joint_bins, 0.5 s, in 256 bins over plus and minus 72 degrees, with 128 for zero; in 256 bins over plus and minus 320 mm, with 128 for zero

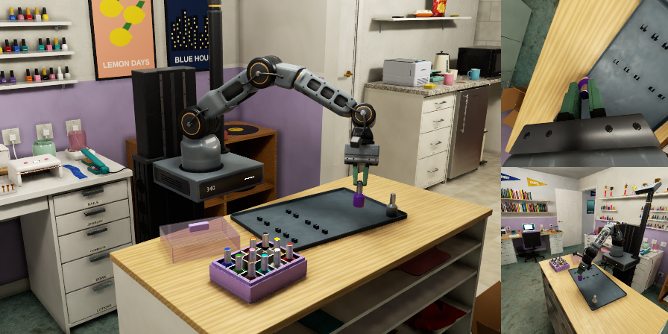R joints -21 48 68 -28 60 -93, 647 141 159, 26 -34 -91, -80 -60 -1, 15. Torso joints 577. Base. Camera 1461 -971 622, -72 62 -30, 65 76 0

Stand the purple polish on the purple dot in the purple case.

152 121 139 127 121 123 0 128 128 128 128
